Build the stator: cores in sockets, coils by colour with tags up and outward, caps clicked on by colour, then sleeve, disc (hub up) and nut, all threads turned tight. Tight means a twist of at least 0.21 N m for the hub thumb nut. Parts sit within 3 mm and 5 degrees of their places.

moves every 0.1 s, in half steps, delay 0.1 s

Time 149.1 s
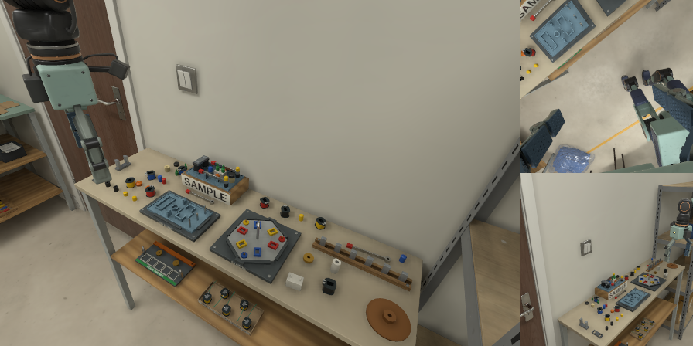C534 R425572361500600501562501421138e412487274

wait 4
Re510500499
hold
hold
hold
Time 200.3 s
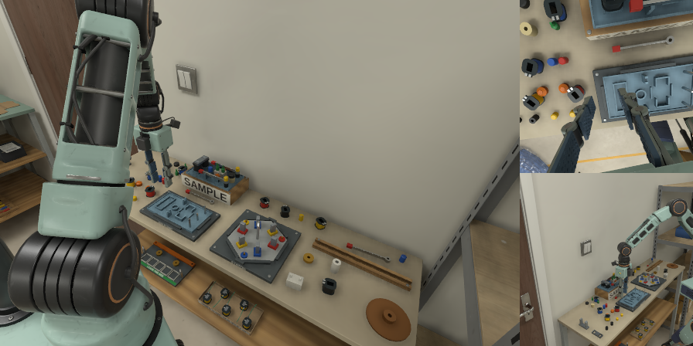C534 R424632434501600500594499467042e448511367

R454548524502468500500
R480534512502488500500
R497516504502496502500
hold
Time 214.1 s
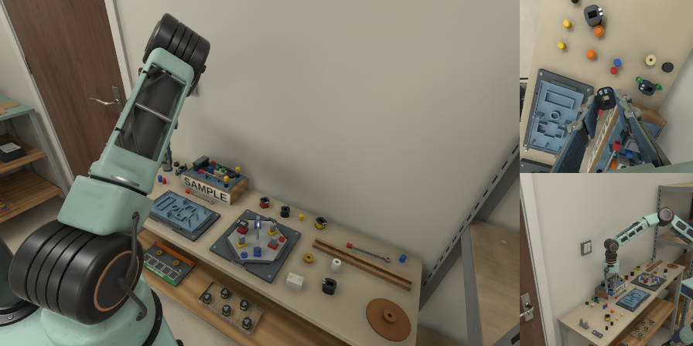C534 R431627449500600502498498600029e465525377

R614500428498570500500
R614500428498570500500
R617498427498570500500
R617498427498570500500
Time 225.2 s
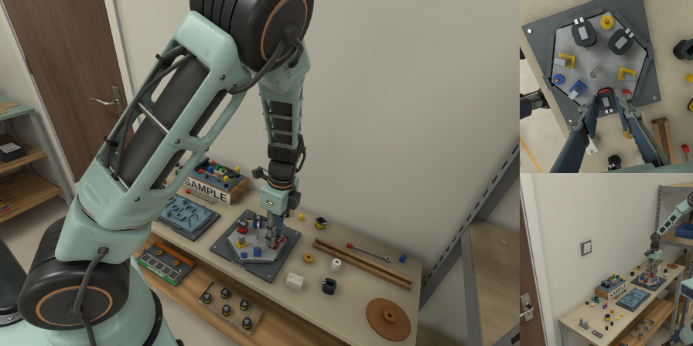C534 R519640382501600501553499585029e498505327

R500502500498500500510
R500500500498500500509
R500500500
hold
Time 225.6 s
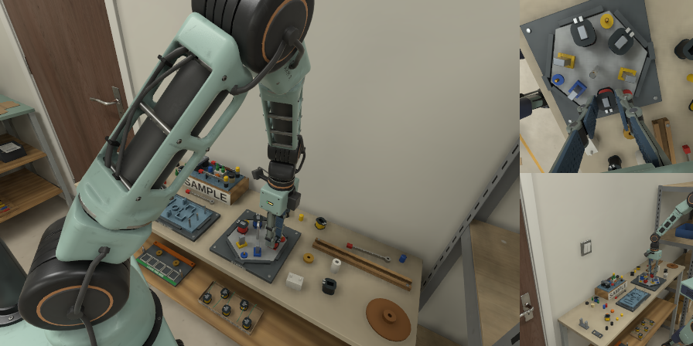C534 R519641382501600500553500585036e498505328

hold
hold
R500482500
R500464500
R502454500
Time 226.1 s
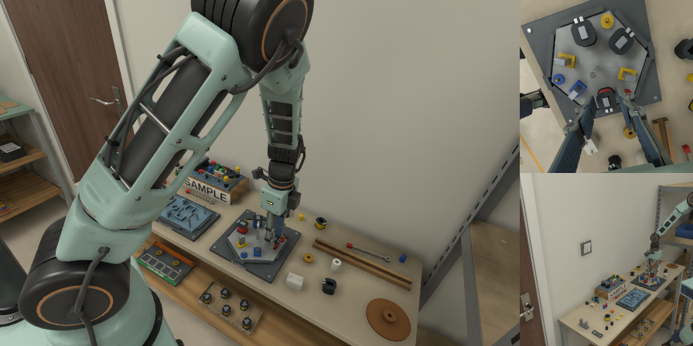C534 R519639382501600500553500585038e497504327

R506454503502502500504
R524470517504510501500
R548490533506520503500
R580502553507534507500
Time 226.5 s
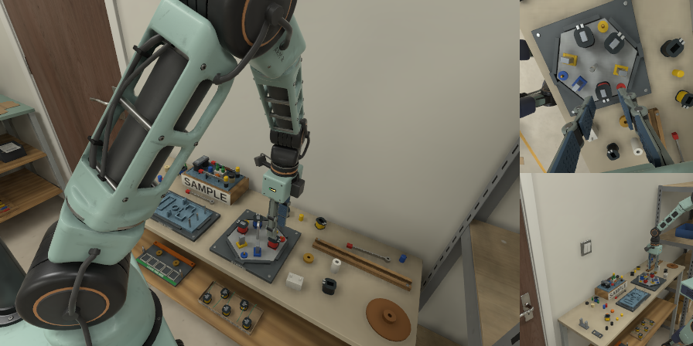C534 R520631383501600501554498584041e494501324

R602504566509544507500
R616506572511550508500
R614512571511548508500
R599532563509542507500
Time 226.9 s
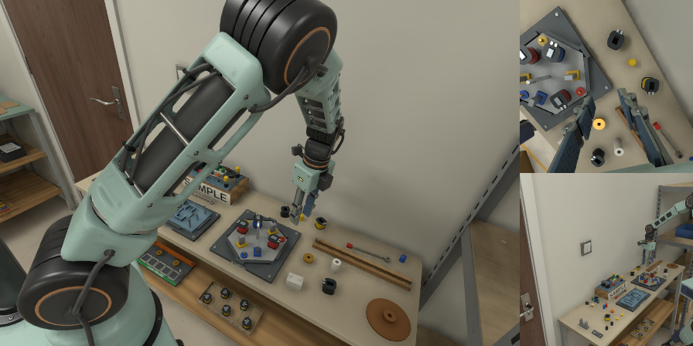C534 R541631397497600508578497562042e506512329

R578548551507534507500
R544546530506520503500
R519534513
R505516505502502498500
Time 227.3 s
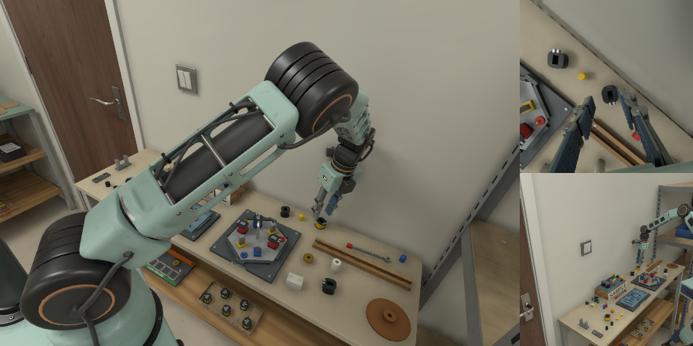C534 R558639407493599514591500541042e517527336

R502506502
hold
hold
hold
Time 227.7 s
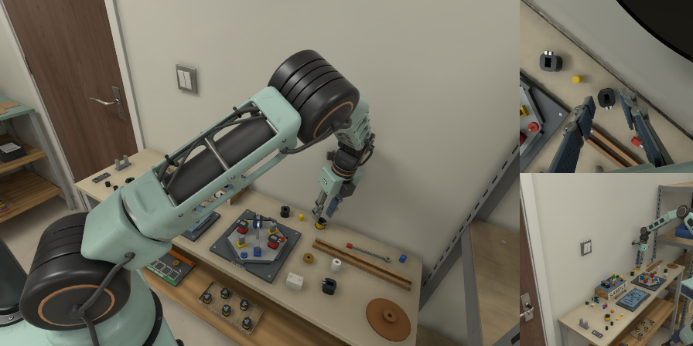C534 R559641408494599515592500540042e518529336

hold
R500506498
R498512498
R498520498
R500524498
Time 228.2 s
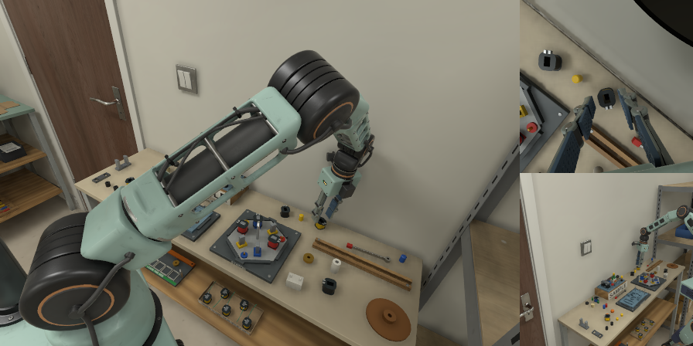C534 R559642408494599515592499540042e518529336

R500522500
R500514500
R500506500
R500502500
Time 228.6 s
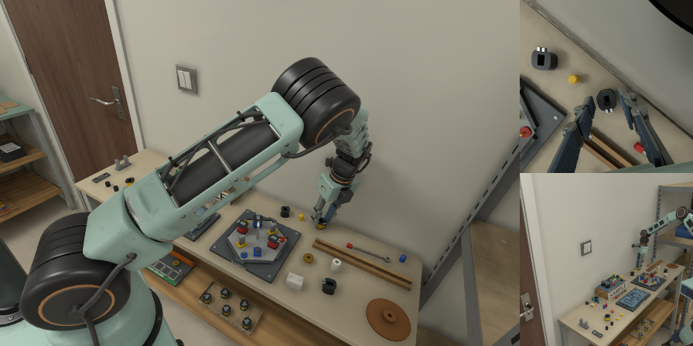C534 R559647407494599515592500540042e519531337

R500500500500502500482
hold
hold
hold
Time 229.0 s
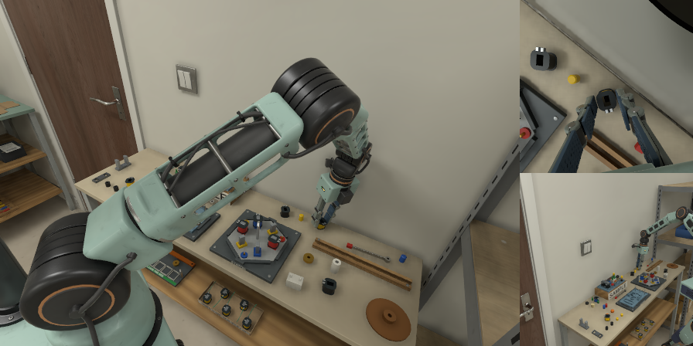C534 R559647407494599515592500539035e519531337

hold
R500500500500498500493
R500500500500498500504
hold
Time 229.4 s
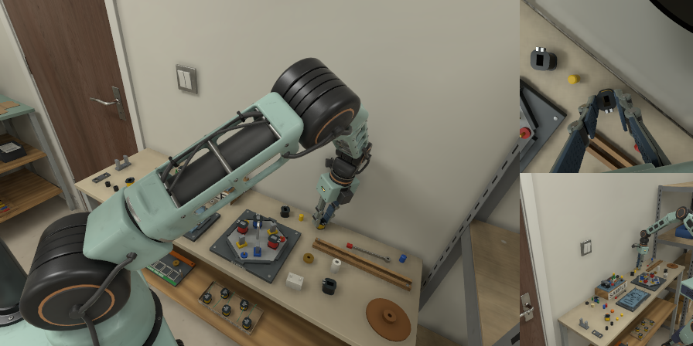C534 R559647407494599515592500540029e519531337

hold
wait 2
R500482500
R498460500500502500500
R485426494498512500500
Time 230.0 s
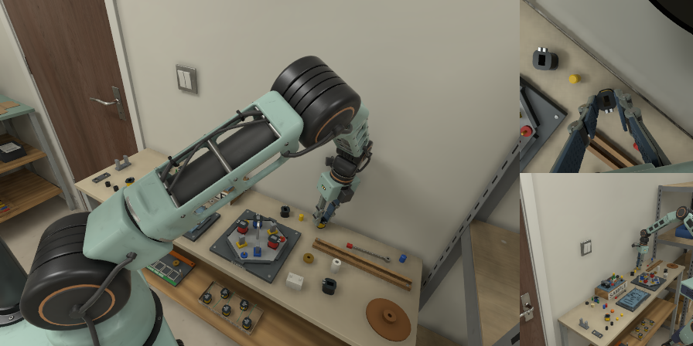C534 R559644407494599515592499540029e519530337

R466400485496524499500
R433394473496544499500
R402412461496564501500
R383446452494576501500
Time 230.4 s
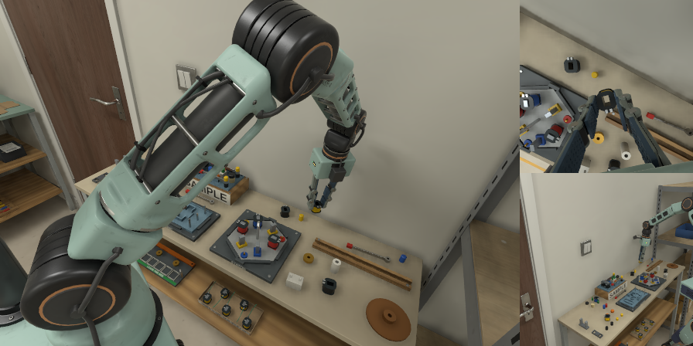C534 R548624403499599515599499516029e507514333

R376474447494584501500
R374492447498586500500
R374498447500584500500
R378508450500582500500
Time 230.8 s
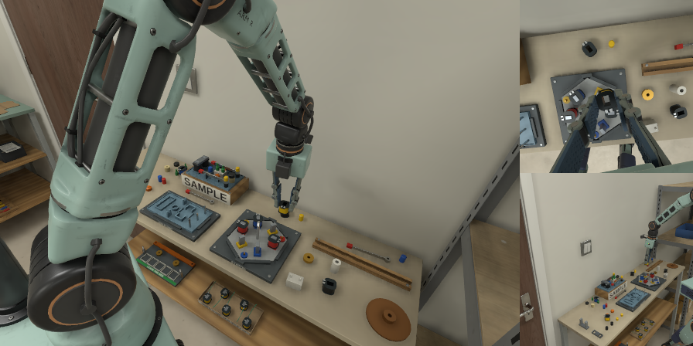C534 R525619394506599512593499462029e481496328

R383522452502580500500
R408542462502564500500
R435556471502546500500
R467550488502524500500
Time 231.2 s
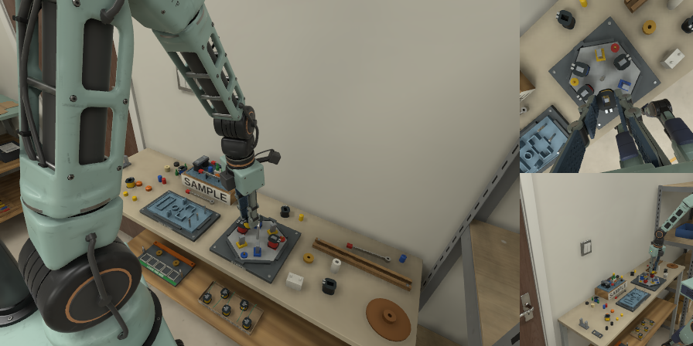C534 R499626383514599509555500417029e464490325

R486534496
R498516500500502500500
hold
hold
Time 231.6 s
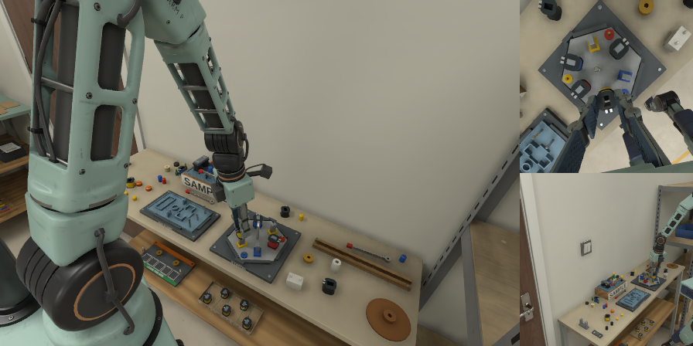C534 R496632382514599508549500413029e464491330

hold
R500500500
R500504502500500502500
R498508502
R498510502
R500510500
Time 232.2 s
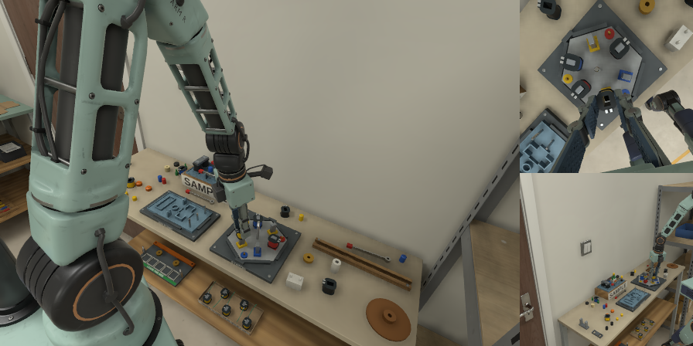C534 R496633382513599508549500413029e465492331

R500510500
R500510500
R500508500
R500508500
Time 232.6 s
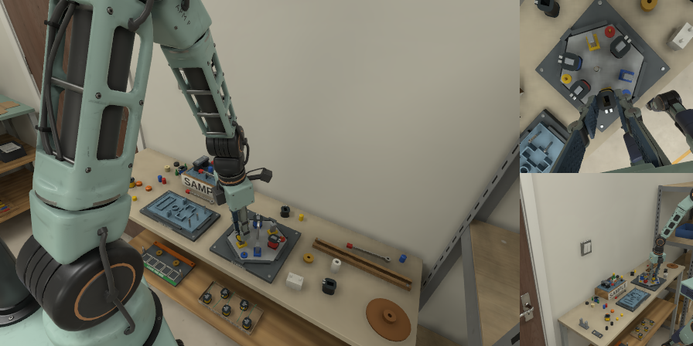C534 R495635382513599508549500413029e466493333

R500510500
R500510500
R500510500
R500510500
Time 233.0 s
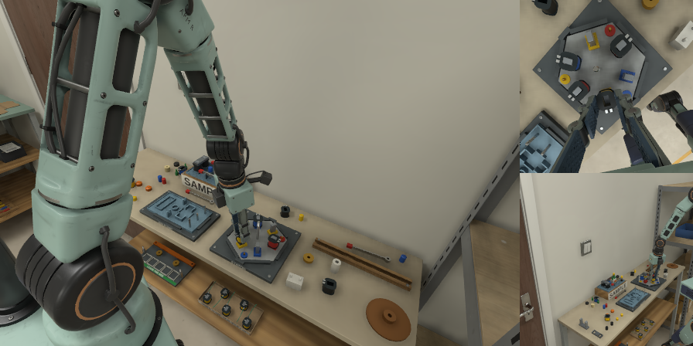C534 R496637382513599508549500413029e467493335

R500510500
R500510500
R498510498
R498508498
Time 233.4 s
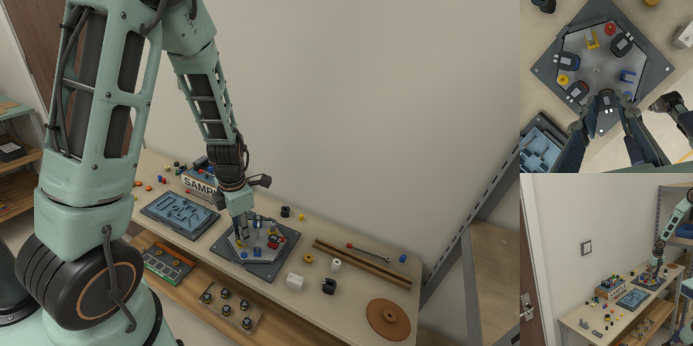C534 R496639382513599508549500413029e468494337

R500506500
R500502502502500500510
R500500502502500500509
hold
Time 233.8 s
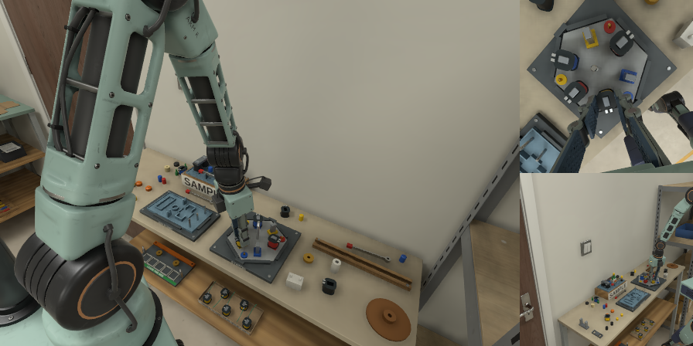C534 R495641382513599509549501413029e468495338

hold
hold
hold
R500484500
R500462500
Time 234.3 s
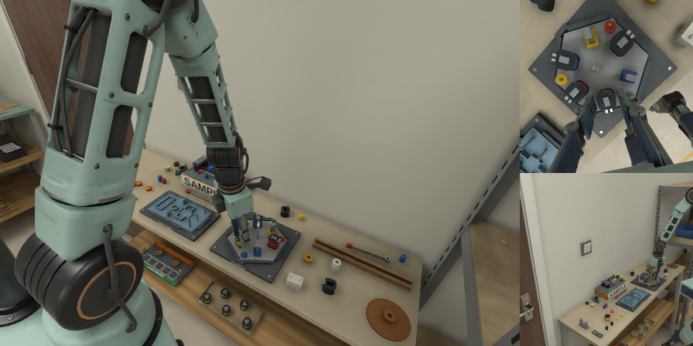C534 R495641382513599509549501413038e468495338

R499434504500498500500
R494418511
R480426532498494502500
R462444558496490501504
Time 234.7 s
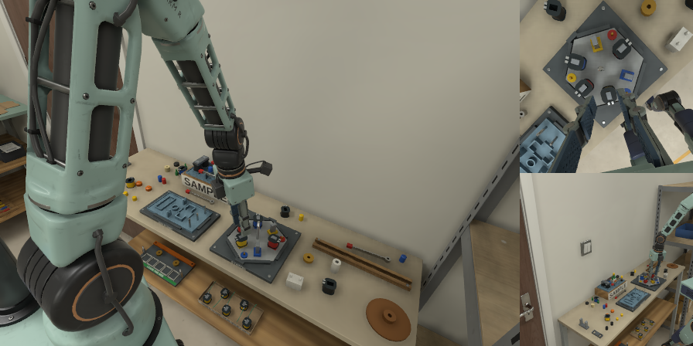C534 R495630383513599509550501413038e463490327

R444470587496486503500
R432490606496484503500e520520559
R427500613494482503500
R427502613496482503500
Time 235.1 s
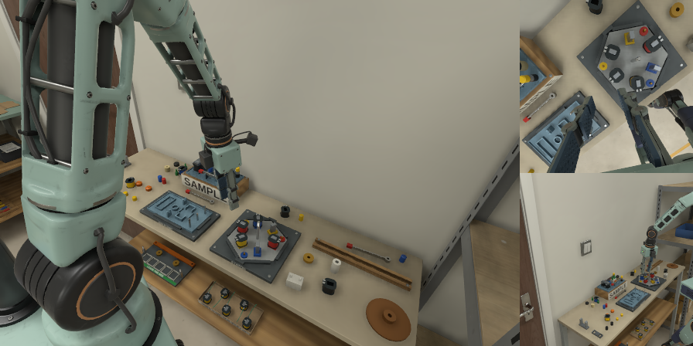C534 R483620400511599507558499418042e462491332

R424502615497480504500
R424502615497480504500
R424502615497480504500
R427502613497482504500
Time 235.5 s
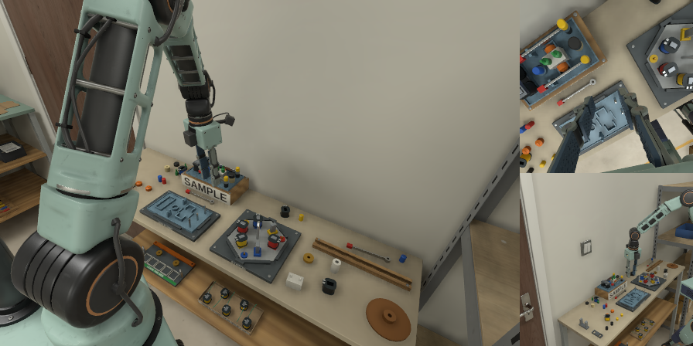C534 R467620425508600504569498428042e464500350

R424500615499482504500
R424502615499482506500
R427510613499480506500
R429524614499480504500
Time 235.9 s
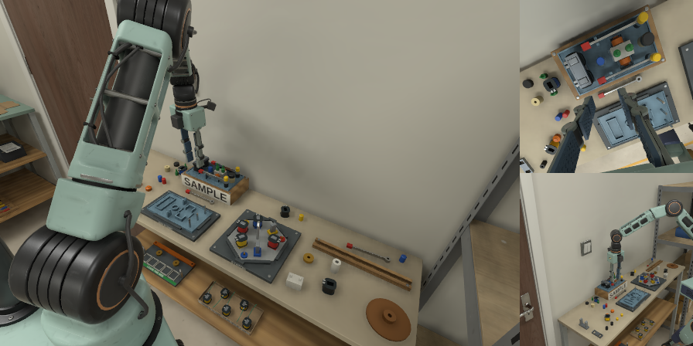C534 R450620450504600501578498438042e461515370

R434544604500484502500
R442564587502486502500
R464572558502490502500
R484570532
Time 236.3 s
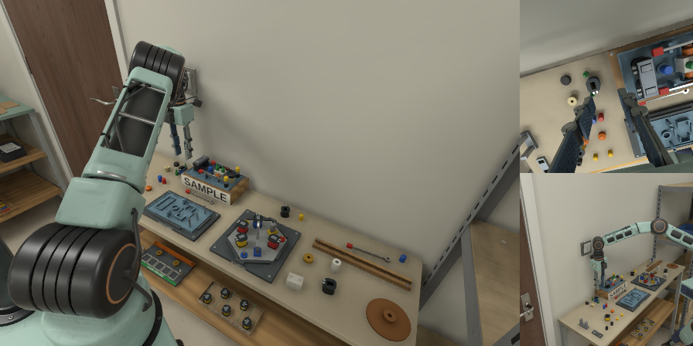C534 R435629471501600499586499448042e452540387

R496554514
R499532504504500501500
R502514500
R502504502
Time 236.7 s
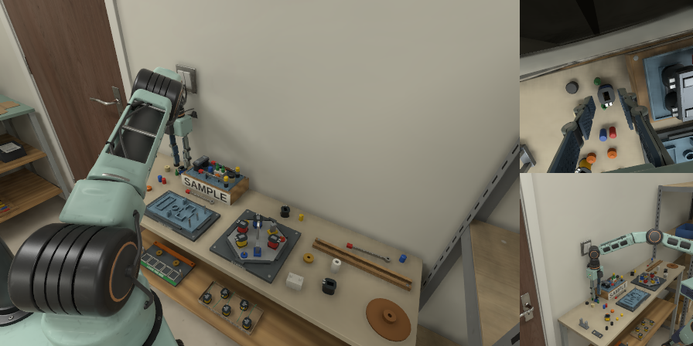C534 R433641475501600499587499450042e449550391

hold
R500500500
hold
R500504498
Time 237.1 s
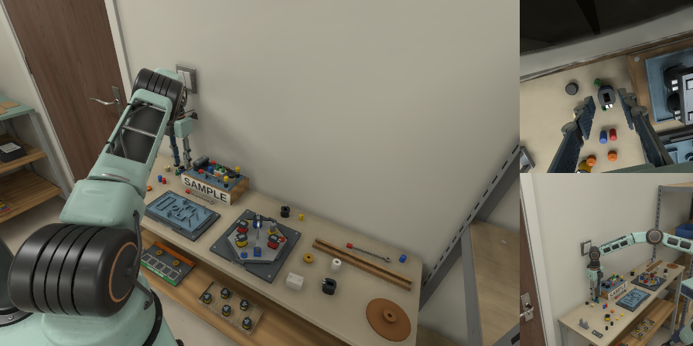C534 R433642475501600500587500450042e449550391

R498510498
R498512498500498500500
R498512500
R500510500
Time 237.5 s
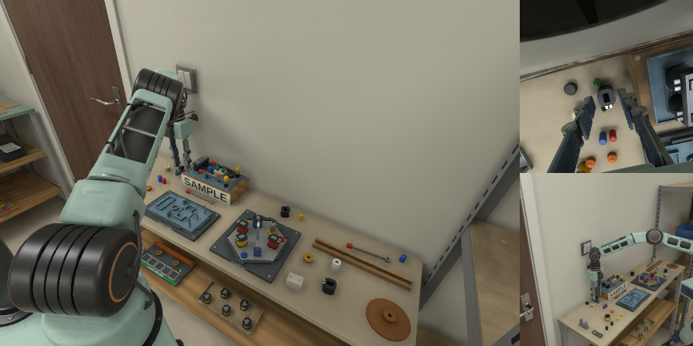C534 R433643475501600500587500451042e449550391

R500510500
R500508500
hold
hold
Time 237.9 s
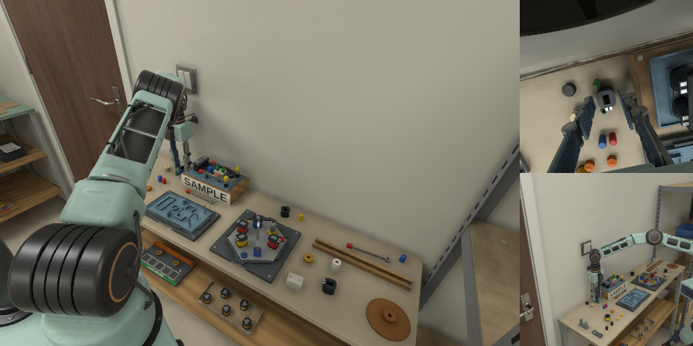C534 R433646475501600501587500451042e449551392

R500500500500500500482
hold
hold
hold
